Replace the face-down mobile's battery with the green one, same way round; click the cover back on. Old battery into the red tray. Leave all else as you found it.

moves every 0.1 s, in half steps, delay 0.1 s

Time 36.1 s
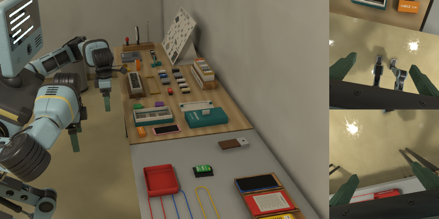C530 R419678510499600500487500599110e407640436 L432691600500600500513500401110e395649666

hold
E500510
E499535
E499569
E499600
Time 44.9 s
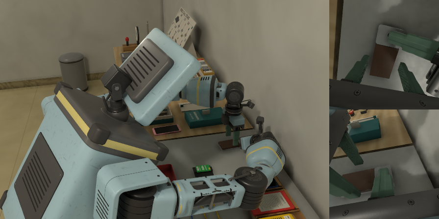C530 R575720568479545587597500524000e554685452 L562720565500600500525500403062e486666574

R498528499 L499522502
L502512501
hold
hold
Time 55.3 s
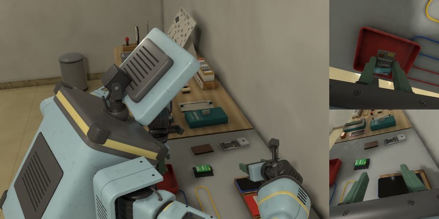C530 R565695493479546586597500524066e546669376 L488713511500600500525500403033e476656587

L500542500
L498550499
L498548499
L500536500
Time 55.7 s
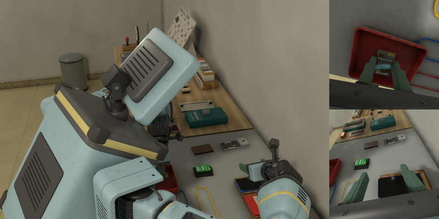C530 R565695493479546586597500524066e546669376 L488720511500600500525500403033e476660587

L500522500500500500513
hold
hold
hold
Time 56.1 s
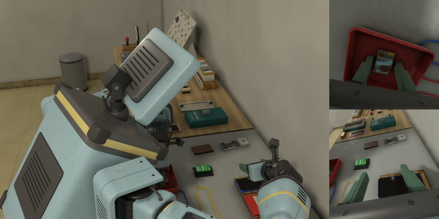C530 R565695493479546586597500524066e546669376 L488725511500600500525500403046e477664587

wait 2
L502474501
L507446503e495462502
L532430512500502500500e490452503
L561434520500504500500
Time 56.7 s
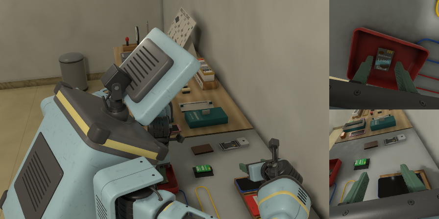C530 R565695493479546586597500524066e546669376 L489721511500600500525500403046e476660587

L589460531500506500500
L604488536502508501500
L611500539500510500500
L608502538500510500500
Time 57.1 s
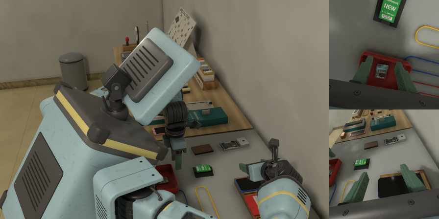C530 R565695493479546586597500524066e546669376 L506710517500600500521500402046e475656587

L594506533501508498500
L578512527503506499500e515504482
L548520516
L521520506501502498500
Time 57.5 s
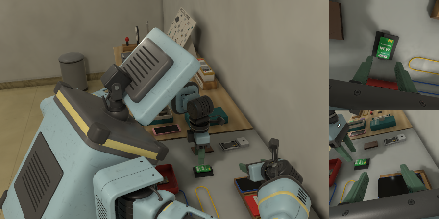C530 R565695493479546586597500524066e546669376 L526711524499600500515500401046e479658584

L504516500
L500506500
L500500500
hold
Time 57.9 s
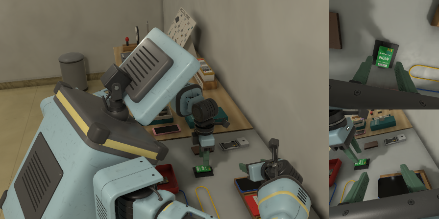C530 R565695493479546586597500524066e546669376 L529714525500600500514500401046e479660583

L500502500
L496516499500502500500
L495530496
L497534497
L498530499
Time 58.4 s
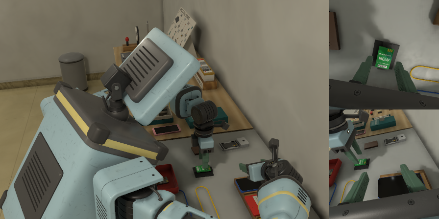C530 R565695493479546586597500524066e546669376 L529717524500600500513500401046e479662583

L500522500
L500516500
L500508500
hold
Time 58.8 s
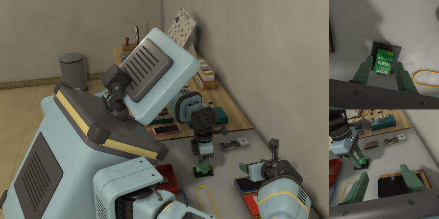C530 R565695493479546586597500524066e546669376 L529722524500600500513500401046e479665583

hold
L500500500500500500460
L500500500500500500460
L500500500500500500460
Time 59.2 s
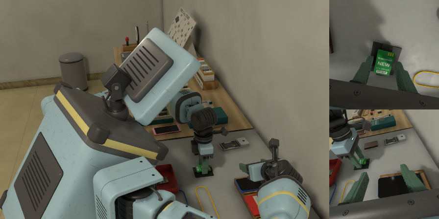C530 R565695493479546586597500524066e546669376 L528722524500600500513500401037e479665583

L500500500500500500467
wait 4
L503476503
L510454512
L531456542500496500500e493472506
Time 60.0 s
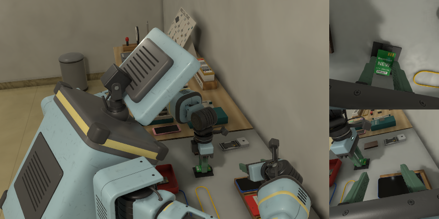C530 R565695493479546586597500524066e546669376 L529721524500600500513500401033e479664584

L555474571500494500500e493484508
L568488587500492500500e499496502
L571496590500492500500e503502497
L571500590502492501500e511504487
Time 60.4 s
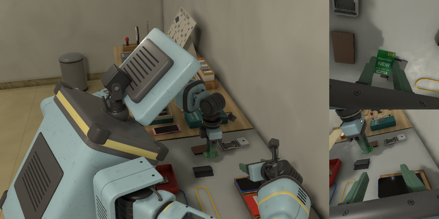C530 R565695493479546586597500524066e546669376 L537714535500600500516500401033e478660585

L572502589503492499500e513504481
L569504585501492498500e521504473
L561508578501492498500
L542522554
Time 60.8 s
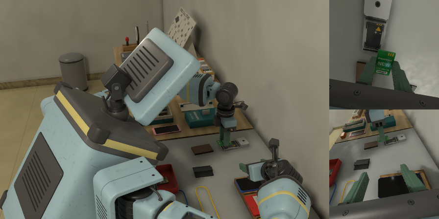C530 R565695493479546586597500524066e546669376 L554714556500600499522499403033e481661581

L524532528503498499500
L509532510
L504526501
L500514500
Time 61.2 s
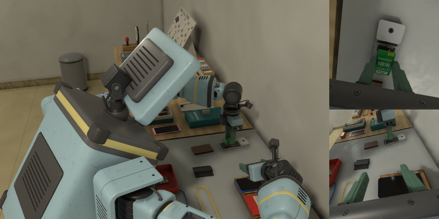C530 R565695493479546586597500524066e546669376 L560719564500600500525500403033e484665577

L500504500
hold
hold
L498506499500498500500
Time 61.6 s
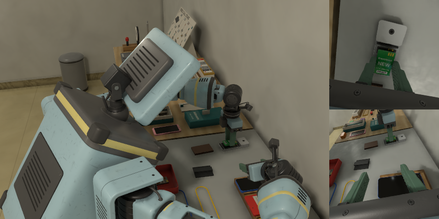C530 R565695493479546586597500524066e546669376 L560721564500600500525500403033e484666577

L498510499500496500500
L498514499
L500514500
L500514500
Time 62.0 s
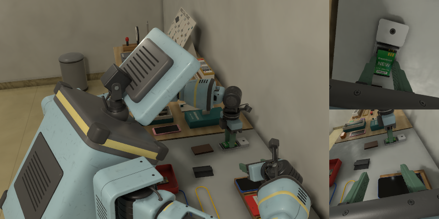C530 R565695493479546586597500524066e546669376 L560723564500600500527500404033e484667577

L500512500
L500512500
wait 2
L500506500
L500502500
L500500500
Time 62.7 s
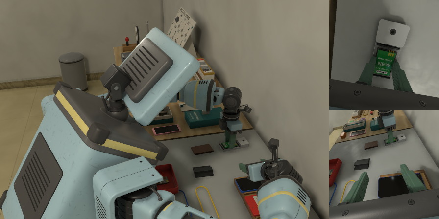C530 R565695493479546586597500524066e546669376 L560724564501600500527500404033e484667577

R500500500 L500498500499500502510
hold
hold
L500500500
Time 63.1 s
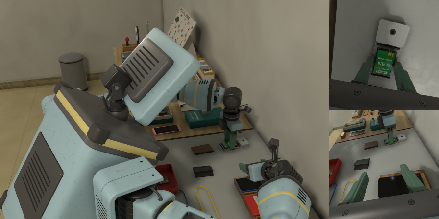C530 R565695493479546586597500524066e546669376 L560724564500600500527500404043e484667577

L500496500
L498478499
L490458498500500500519
L460458494e469470542
L430470487
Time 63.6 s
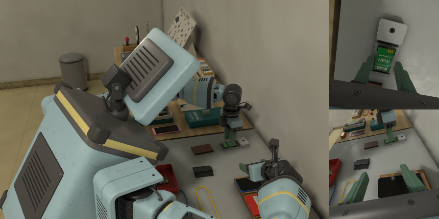C530 R565695493479546586597500524066e546669376 L559719564500600500527500404048e484665578

L411484486
L404494483500502500500
L412502484e440496557
L428506486e456496539
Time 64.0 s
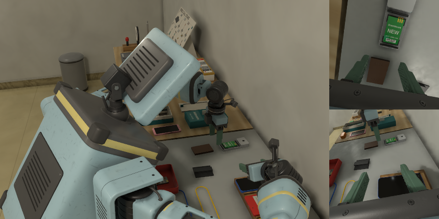C530 R565695493479545586597500524066e546669376 L545715561500600500526500404062e472662592

L452510491
L476514495
L492512499
hold
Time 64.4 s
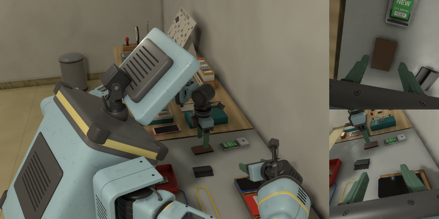C530 R565695493479546586597500524066e546669376 L531717559500600501526500403062e465662598

L500500500
hold
L500502500
L499514502
L501528503
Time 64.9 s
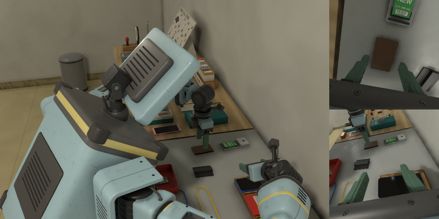C530 R565695493479546586597500524066e546669376 L531718559500600500526500403062e465662598

L501534503
L500530500
L500524500
L499516502
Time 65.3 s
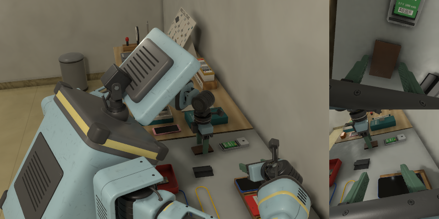C530 R565695493479546586597500524066e546669376 L531724559500600500526500403062e465666598

L500510500
L500504500
hold
L500500500500500500460
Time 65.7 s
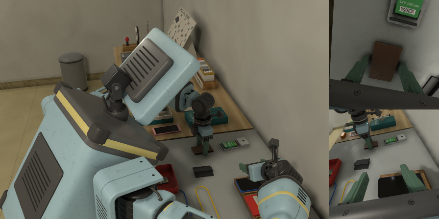C530 R565695493479546586597500524066e546669376 L531726559500600500526500403062e465667598

L500500500500500500460
L500500500500500500460
L500500500500500500490
L500500500500500500490
L500500500500500500490
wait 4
L500472500
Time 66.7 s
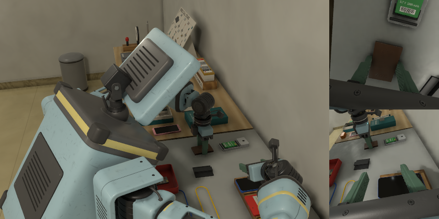C530 R565695493479546586597500524066e546669376 L531726559500600500526500403049e465667598

L506446500
L538438506e520466482
L572446512e545470459
L593468515e560484443
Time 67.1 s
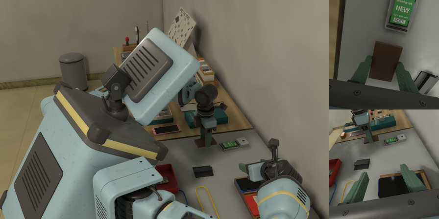C530 R565695493479546586597500524066e546669376 L534717560500600500526500403049e467663597

L599490515e564496432
L592504517501498498500
L582506515
L556512510
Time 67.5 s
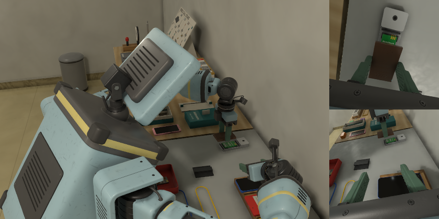C530 R565695493479546586597500524066e546669376 L556713563499600499526500404049e480661583

L528516504
L511514504
L504506501
hold
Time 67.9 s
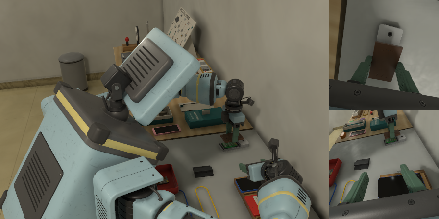C530 R565695493479546586597500524066e546669376 L562715564500600500526500404049e486663574

hold
L490514498
L482528496
L484532496500502500500
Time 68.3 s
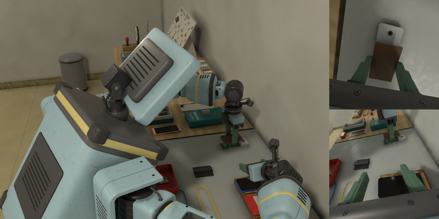C530 R565695493479546586597500524066e546669376 L561718564500600500527500404049e485664575

L494526498
L500520500
L502516501
L502518501
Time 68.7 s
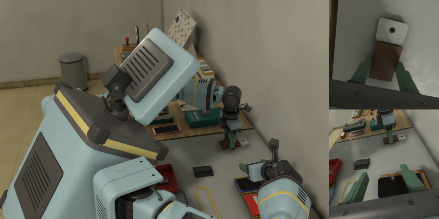C530 R565695493479546586597500524066e546669376 L560723564500600500526500403049e484667578

L502520501
L500524500
L500530500
L500530500499500502500
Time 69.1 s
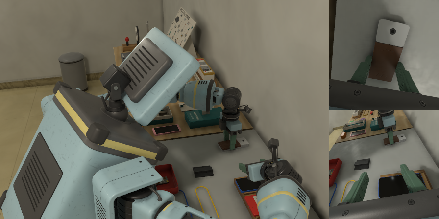C530 R565694493479545586597500524066e546669376 L560724564501600500526500403049e484668577

hold
hold
L502518501
L502506501
L502498501e500490500
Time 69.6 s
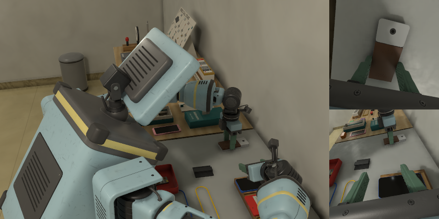C530 R565695493479546586597500524066e546669376 L560724564500600500526500403049e484668577

L500492500
L500490500
hold
hold
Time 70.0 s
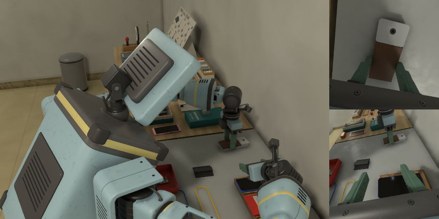C530 R565695493479546586597500524066e546669376 L560723564500600500526500403049e484666577

hold
L500504500
L500508500
L500508500
L500504500500500500515
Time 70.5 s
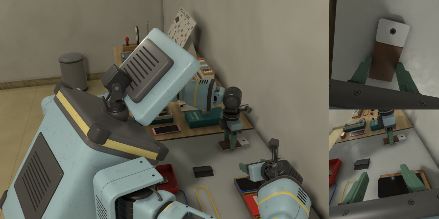C530 R565695493479546586597500524066e546669376 L560724564500600500526500403049e484667577

hold
hold
hold
L498496499
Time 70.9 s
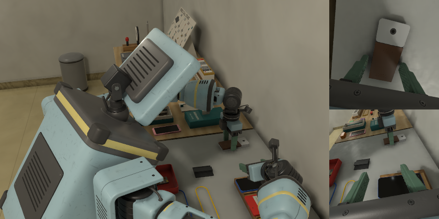C530 R565695493479546586597500524066e546669376 L560724564500600500526500403064e484667577

L498470499
L495438502500500500540
L474414514500500500540
L450404526500500500540
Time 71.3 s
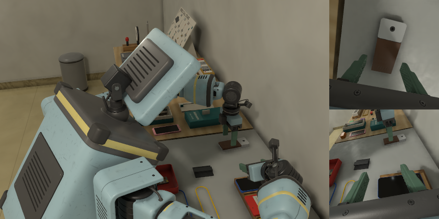C530 R565695493479546586597500524066e546669376 L559715564500600500526500403077e484664578

L439416533e446452559
L439434531
L453456523
L472474513
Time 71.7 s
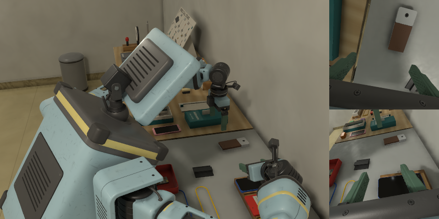C530 R565695493479545586597500524066e546669376 L546699570500600500526500403109e474655589

L487490506
hold
hold
hold
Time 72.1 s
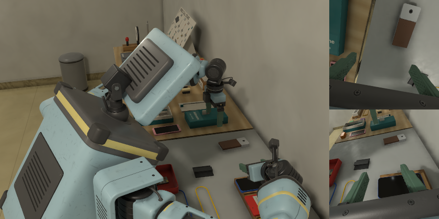C530 R565695493479546586597500524066e546669376 L544697572500600500526500403109e470653592

hold
hold
L500500500
hold
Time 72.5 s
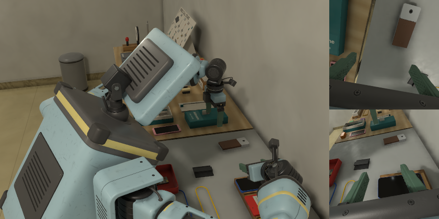C530 R565695493479546586597500524066e546669376 L544697572500600500526500403109e470653592

hold
